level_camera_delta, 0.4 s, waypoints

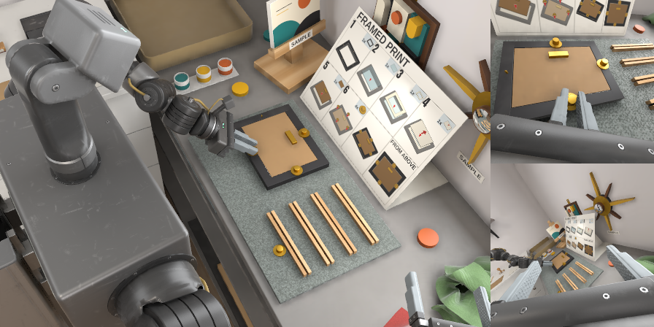R 315 826 378, 4 14 99, 96 27 -8, 110. L 16 1115 897, 79 61 3, 4 -1 -100, 15. Base. Camera 1165, 0 80 60, 100 0 0

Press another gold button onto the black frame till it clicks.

R500500500 L500517500501500500485 B500500500
